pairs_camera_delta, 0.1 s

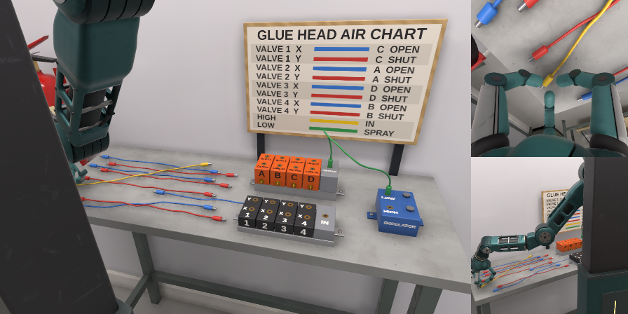R -502 77 979, 4 85 52, 19 50 -84, 25, tips 0 -21 136, 18 10 136, -18 10 136. Base. Camera 534, -5 -87 -48

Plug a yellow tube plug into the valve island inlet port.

position x=+1 y=-11 z=-6 rotation rx=-0.1 ry=+0.0 rz=-0.1 grip=-1 thumb thumb_x=+0 thumb_y=+0 thumb_z=-1 index index_x=-1 index_y=+0 index_z=+0 middle middle_x=+0 middle_y=-1 middle_z=+0 | base forward=+0 left=+0 turn_left=+0.0
